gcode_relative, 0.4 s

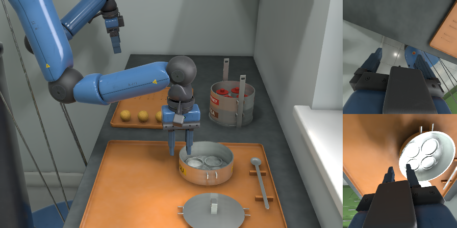R 457 -361 899, 0 0 -100, 100 -2 0, 35. L 303 356 967, 15 9 -99, 1 -100 -9, 94. Base. Camera 308 -1314 1494, 12 88 -45, 99 -13 0

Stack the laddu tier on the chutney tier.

T1 G91 G1 X0.7 Y-0.3 Z-32.9 A0.4 B0.2 C0.4 S34.6
